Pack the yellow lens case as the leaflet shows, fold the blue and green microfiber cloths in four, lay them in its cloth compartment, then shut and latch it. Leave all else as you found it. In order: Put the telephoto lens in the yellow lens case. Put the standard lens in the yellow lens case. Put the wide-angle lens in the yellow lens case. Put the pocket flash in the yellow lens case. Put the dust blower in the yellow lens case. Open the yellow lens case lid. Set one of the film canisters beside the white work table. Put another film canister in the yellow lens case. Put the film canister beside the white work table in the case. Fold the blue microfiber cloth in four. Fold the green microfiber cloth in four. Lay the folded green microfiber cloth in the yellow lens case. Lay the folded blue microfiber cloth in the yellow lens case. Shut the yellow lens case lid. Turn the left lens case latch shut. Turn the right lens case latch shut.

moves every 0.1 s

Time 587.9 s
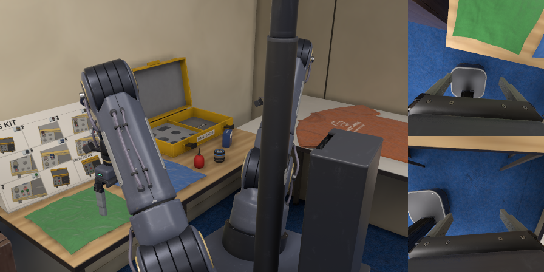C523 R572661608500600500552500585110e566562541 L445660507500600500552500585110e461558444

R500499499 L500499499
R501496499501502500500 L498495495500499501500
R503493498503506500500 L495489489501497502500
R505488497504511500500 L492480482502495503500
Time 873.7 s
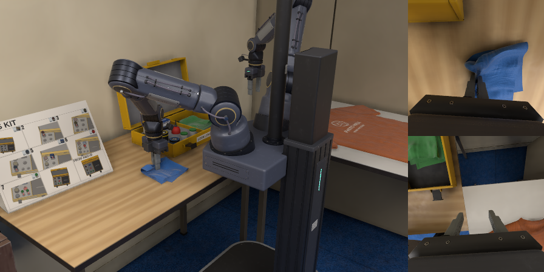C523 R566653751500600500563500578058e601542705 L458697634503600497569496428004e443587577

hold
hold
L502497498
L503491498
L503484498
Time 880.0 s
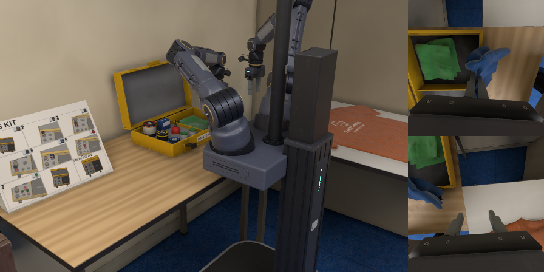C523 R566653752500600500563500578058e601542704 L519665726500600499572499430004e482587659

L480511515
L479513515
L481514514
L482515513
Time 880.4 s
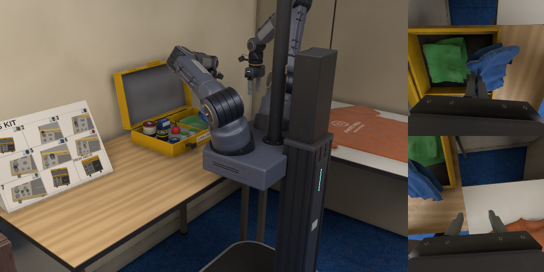C523 R566653752500600500563500578058e601542704 L510671733500600499572499430004e483593662

L483515513
L483516512
L485516511
L485517510
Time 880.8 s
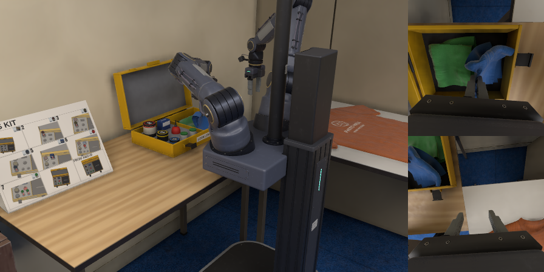C523 R566653752500600500563500578058e601542704 L503678739500600499572499430004e484600665

L486518510
L487517509
L489516508
L491514507
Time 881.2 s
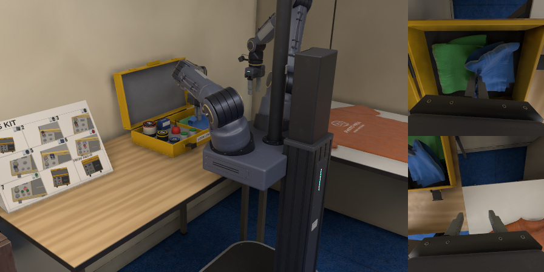C523 R566653752500600500563500578058e601542704 L498685743500600499572499430004e487607667

L491513506
L492513505
L493511504
L496507503
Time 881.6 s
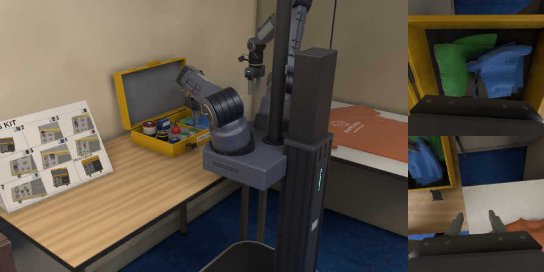C523 R566653752500600500563500578058e601542704 L495691745500600500572499430004e490613669

L498503501
hold
L500499498
hold
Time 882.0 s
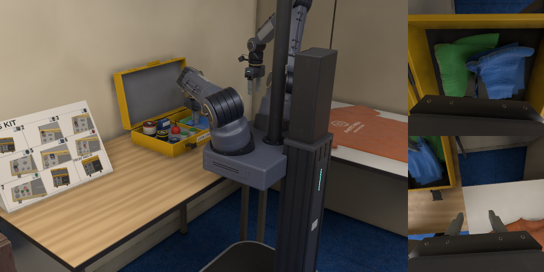C523 R566653751500600500563500578058e601542704 L495691746500600500572500430004e491614669

hold
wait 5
L500501499501500501500
L500503499502500502510
L500504499502500502509
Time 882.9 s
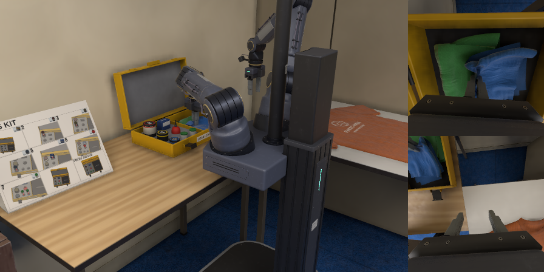C523 R566653751500600500563500578058e601542704 L495692746499600501572502430005e490614669

L500503499502500502519e496502498
L499501500502500502500
L497500501502500502519
L496500502503500503500
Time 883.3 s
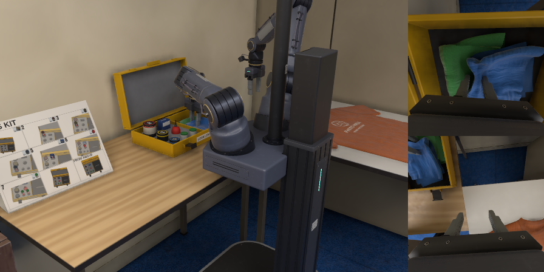C523 R566653751500600500563500578058e601542704 L494692747496600504571506430033e489614669

L496500502503500503515
L496500502
L496500502501500502500
L495500503
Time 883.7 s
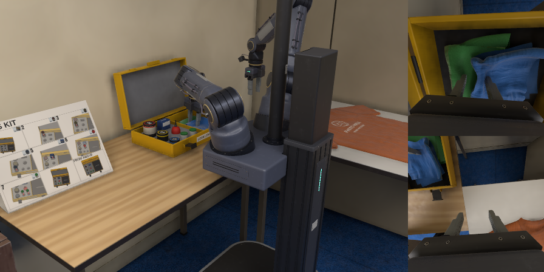C523 R566653751500600500563500578058e601542704 L492692748493600506571510430044e489613669

L495500503501500501500
L496500502
hold
hold
hold
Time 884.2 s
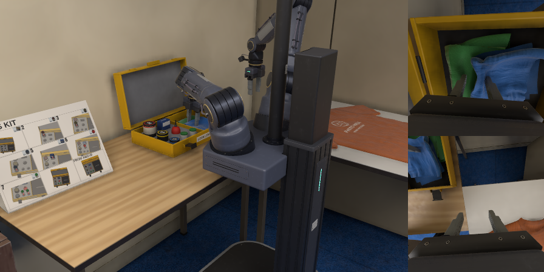C523 R566653751500600500563500578058e601542704 L491692749493600507571510431044e490614669

L500494499
L500486499
L501477498
L502471495501498500505
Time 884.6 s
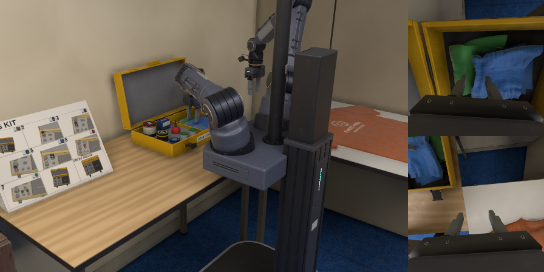C523 R566653752500600500563500578058e601542704 L492686749492599507571510431044e489611669

L506464488501494501500
L509460482501490501510
L511458479501488501500e488465486
L511459479501488501500e491468486
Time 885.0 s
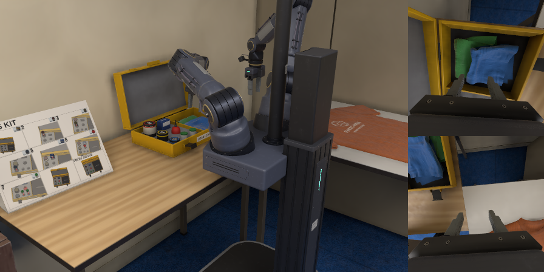C523 R566653751500600500563500578058e601542704 L495669742490599508580513442054e484596664

L510468483500491501500
L507478487500494501500
L504489493500497500500
hold
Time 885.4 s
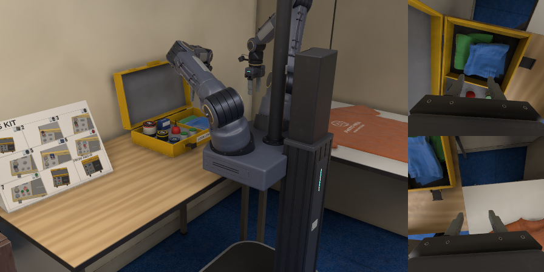C523 R566653751500600500563500578058e601542704 L498661738488599507585514448054e483588660

L500499499500499500500
hold
hold
L497493499502497500504
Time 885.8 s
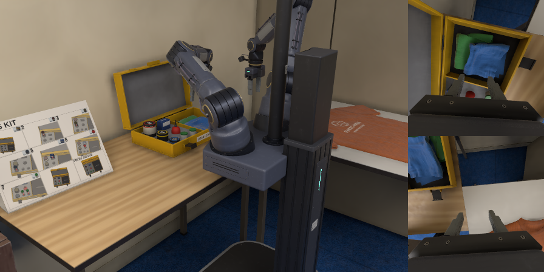C523 R566653752500600500563500578058e601542704 L497661738488599507585514449054e483588660

L493486499504493500509
L488478499506488500500
L486474500507485499513
L485471500508483499500
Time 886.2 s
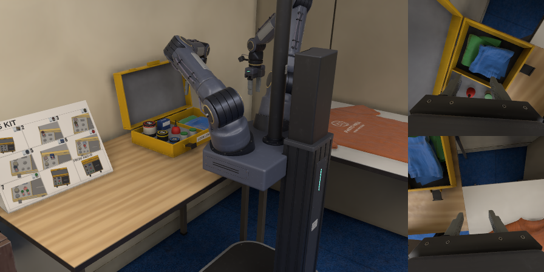C523 R566653751500600500563500578058e601542704 L492652739487598514593517467067e481582656

L485472500508483499505
L485472500507483500500e496488490
L484472500507483500504
L484472500508483500500
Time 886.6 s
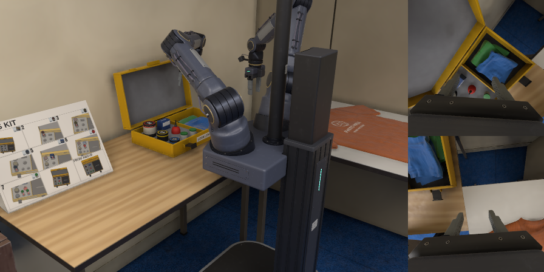C523 R566653752500600500563500578058e601542704 L486641739483596520598519493076e479576652

L484473500508484500505
L483474501508484500500
L482475502508483499504
L481475503508483499500
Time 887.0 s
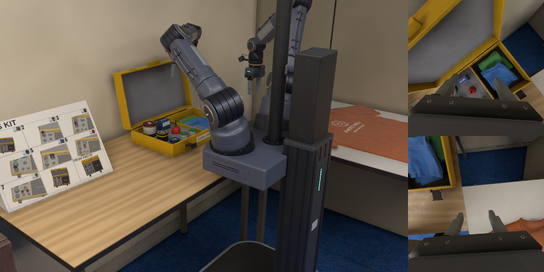C523 R566653751500600500563500578058e601542704 L478630740478594527597517519085e479571647

L480476503508484500504
L478475504508484500500
L477476504508483500503
L476478505507483500500
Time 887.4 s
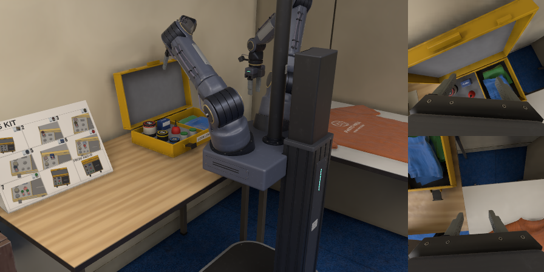C523 R566653751500600500563500578058e601542704 L469620743471591531589513544092e480568646

L475479506507484500504
L474479507508484500500
L473480507508483500504
L474481507508483500500
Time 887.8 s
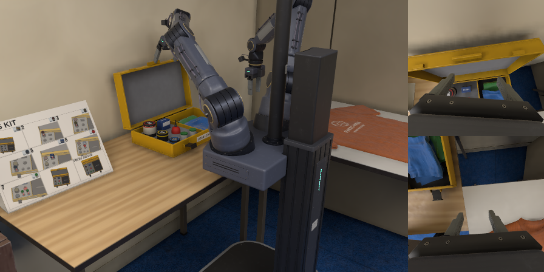C523 R566653751500600500563500578058e601542704 L458612747464588533575507565100e483569649

L475481506508484500500
L480484505507487500500
L485488503505491500500
L493495501502496500500
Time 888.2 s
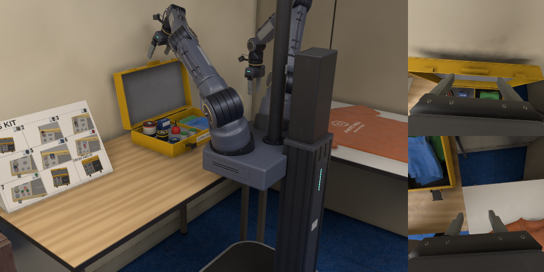C523 R566653752500600500563500578058e601542704 L450606749459585533563500577100e486572653

L498497499
hold
hold
hold
L497505500
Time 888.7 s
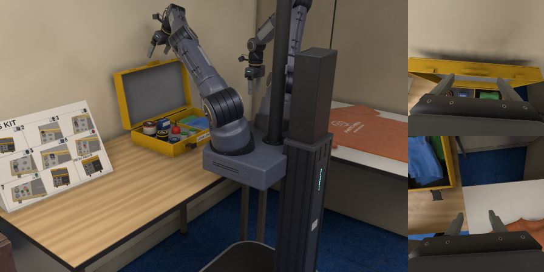C523 R566653751500600500563500578058e601542704 L450606749459585533563500577100e486573654

L495511503
L492516505
L492516505
L493515504
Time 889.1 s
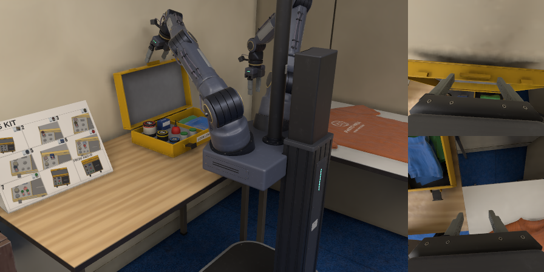C523 R566653752500600500563500578058e601542704 L447613752459585533563500577100e486577656

L494511503
L496508502
L497506500
L499503499
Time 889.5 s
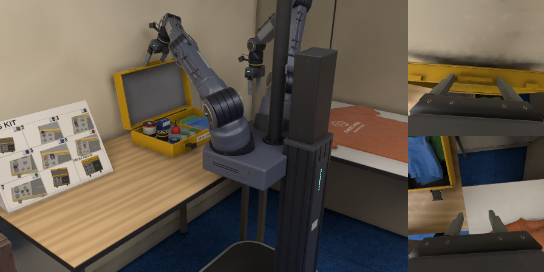C523 R566653751500600500563500578058e601542704 L445616753459585533563500577100e486580658

hold
hold
L500500498500499500494
hold
hold
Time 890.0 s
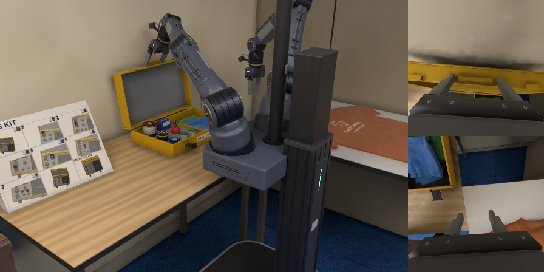C523 R566653751500600500563500578058e601542704 L445617753459585533563500578100e486580658

hold
hold
L500500498500500500494
hold
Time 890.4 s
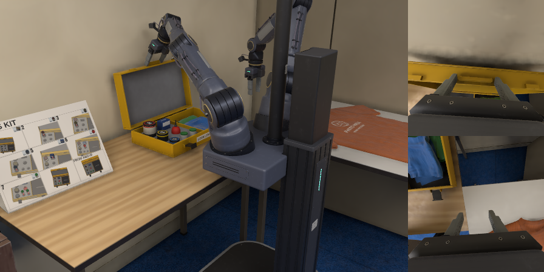C523 R566653752500600500563500578058e601542704 L445617753459585533563500578088e486580658

L500500498500500500494
hold
L501500499500501501494
hold
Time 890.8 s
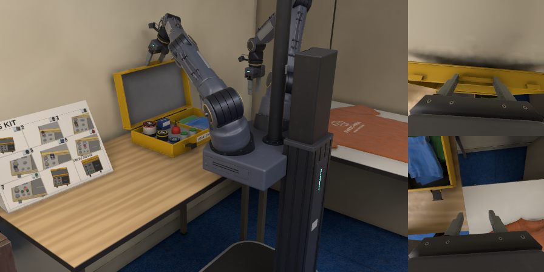C523 R566653751500600500563500578058e601542704 L445617753459585533563500578080e485580658

L501500500500501500500
hold
L501500500500501500494
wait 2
L505499497e494497493
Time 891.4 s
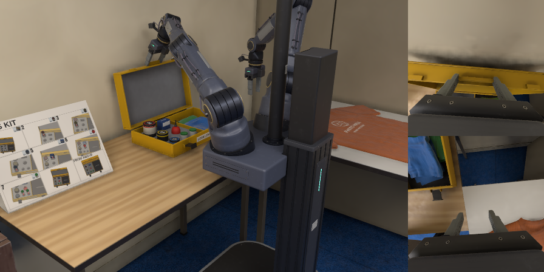C523 R566653751500600500563500578058e601542704 L445617753459585533563500578080e486581658

L510498493501501501500
L516497489501501501500
L520496485501501501500
L524497482
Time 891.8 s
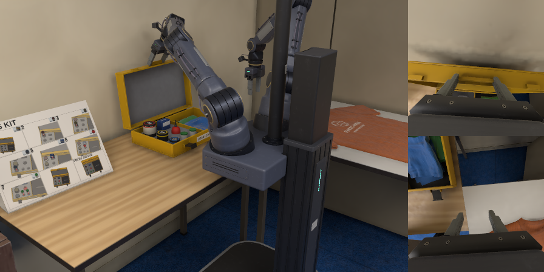C523 R566653751500600500563500578058e601542704 L449616750456583535563500578080e481573651

L527498479500501501500
L528499478501500501500
L527501479501501501500
L527502480500500501500
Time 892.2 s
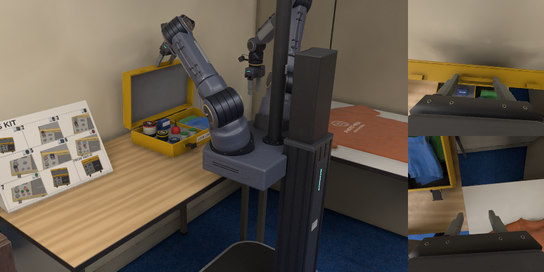C523 R566653751500600500563500578058e601542704 L459615741454581537563500578080e481562641

L526504480501500501500
L526505479501501501500e503487486
L526507479501501501500e503488487
L525508480501500501500e504489489
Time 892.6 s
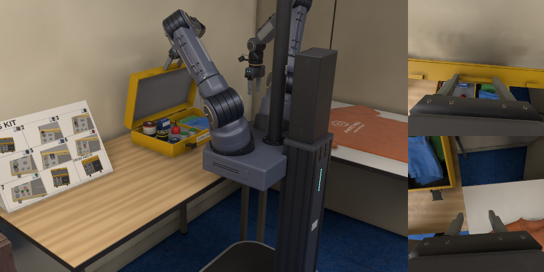C523 R566653751500600500563500578058e601542704 L469617733452579539563500578080e483556635

L525510481501500501500e505490491
L524511481501500501500
L523512481501500501500
L523514481501500502500
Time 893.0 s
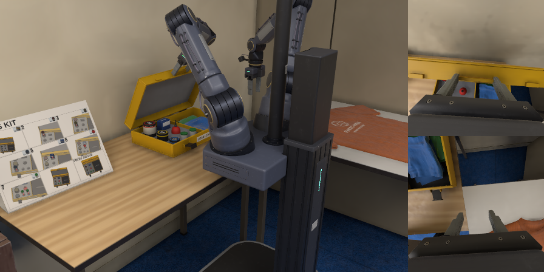C523 R566653751500600500563500578058e601542704 L479622725450577540563500578080e486552631

L522515482501500502500
L522517482501500501500
L520517483501500501500
L519518484501500502500
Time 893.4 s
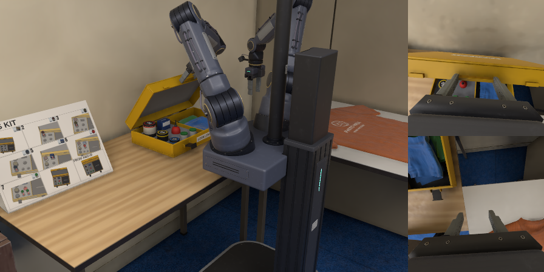C523 R566653751500600500563500578058e601542704 L488628718448574542563500578080e489549630

L519520484501500502500
L518521485501500502500
L517521486501500502500e505504510
L516523486
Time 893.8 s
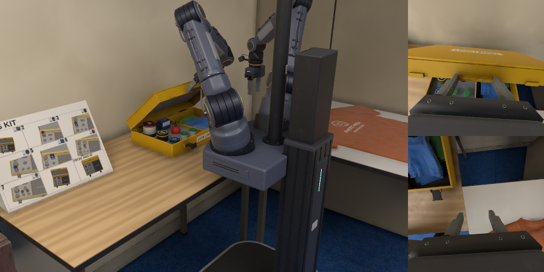C523 R566653751500600500563500578058e601542704 L495637712445571544563500578080e493549633

L516524487501500501500
L515525488501500502500
L513525489501500502500
L512526489501501502500
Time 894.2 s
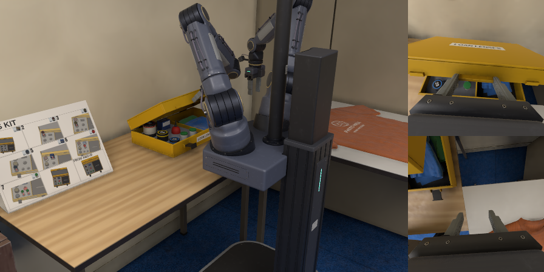C523 R566653751500600500563500578058e601542704 L501647707444569546563500578080e497552639

L511527490501500502500
L510528491501500502500
L509527492501500502500
L508528493501500502500
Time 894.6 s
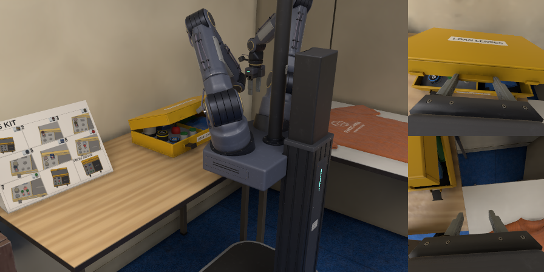C523 R566653751500600500563500578058e601542704 L506659704442566547563500578080e502558648

L507528494501500502500
L505529494501500502500
L504529495501500502500
L503526496
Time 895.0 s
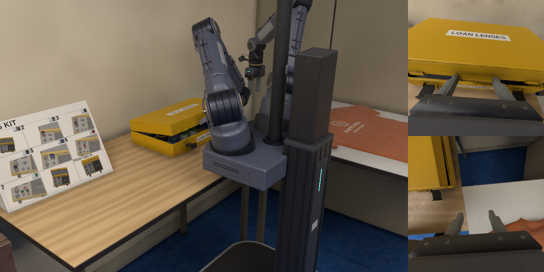C523 R566653752500600500563500578058e601542704 L508671702439563549563500578080e508567658

L502522497500500501500
L501516498
L500511498500500501500
L500505499
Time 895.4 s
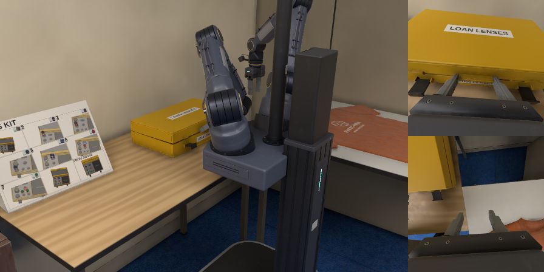C523 R566653752500600500563500578058e601542704 L509679701439561550563500578080e510574663

hold
hold
R489500497 L500501499
R476500496 L500502499
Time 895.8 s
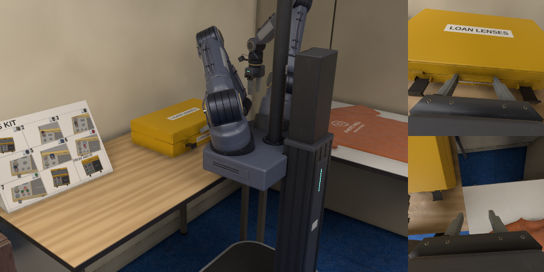C523 R565653751500600500563500578058e601542705 L509680701438561550563500578080e511574663

R461501494 L500502499
R453502492 L500502499
R449503491e484511524
R449503490 L500503499
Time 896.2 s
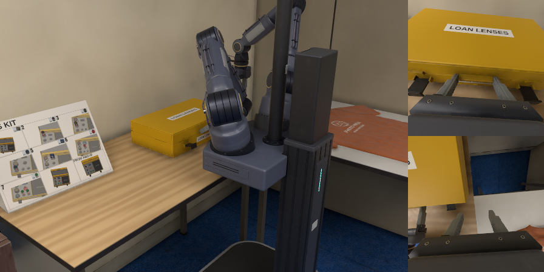C523 R546654749500600500563500578058e595545713 L509680701438561550563500578080e511575663

R451503488 L500504499
R451503486
R452503483
R453504480
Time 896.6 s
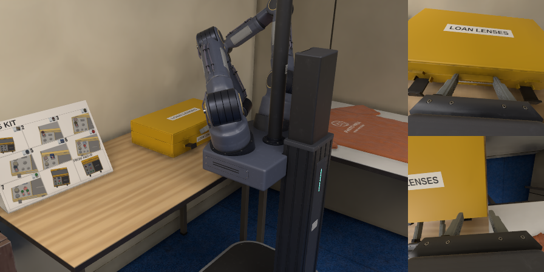C523 R526656744500600500563500578058e584550721 L509680701438561550563500578080e511575663

R453504476
R455504475
R456505473
R457505472
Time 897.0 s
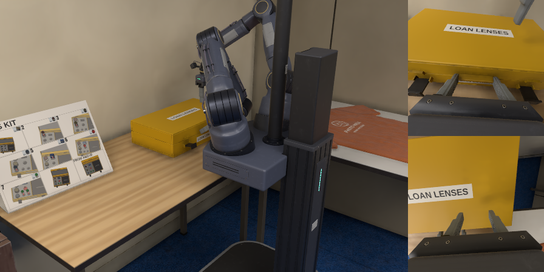C523 R506658734500600500563500578058e569554724 L509680701438561550563500578080e511575663

R458505471e465513501
R458505471e464514499
R459507472e464515496
R462509474e465515494
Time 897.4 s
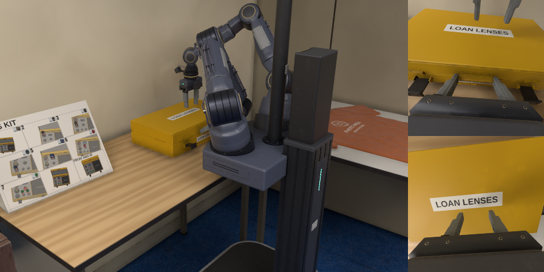C523 R488661723500600500563500577058e554560723 L509680701438561550563500578080e511575663

R473514480
R487516489
R496515495 L500504499
R499511497
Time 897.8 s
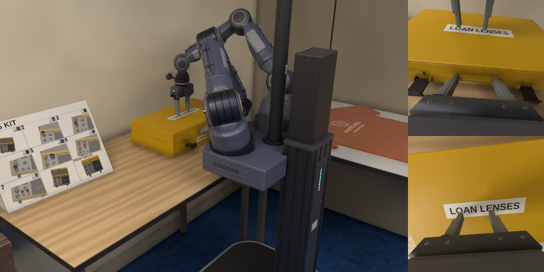C523 R480667717500600500563500578058e545565722 L509680701438561550563500578080e511575663

R500506499
R500501499
hold
hold
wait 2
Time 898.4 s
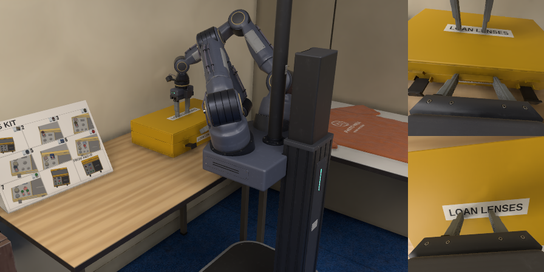C523 R480668717500600500563500578058e545565722 L509680701438561550563500578080e511575663

R500499499
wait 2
R500503499 L500503499499501499510
R500505499 L500502499499501499521
R500506499 L500501499
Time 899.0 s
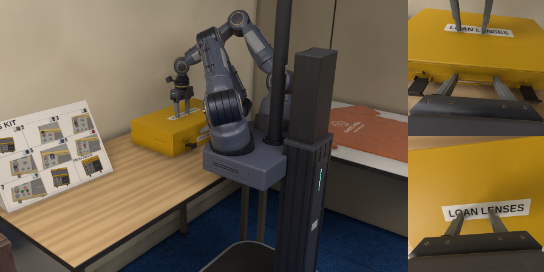C523 R480670717500600500563500578059e544566722 L509681701438561550563500578091e511575663

R500506499 L500500499499500498500
R500508499 L501496498497500496500
R500510499 L502494497496501495500
R500511499 L503489495493500492500
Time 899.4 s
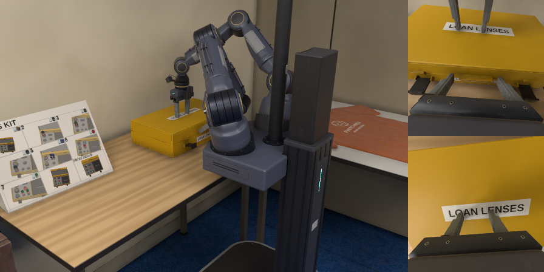C523 R480670717500600500563500578059e544566722 L510679700442567547563500577101e508572661

L503485492491500489494
R500512499 L498484484490500487500
L491487473490500486500
L484493462490500487500
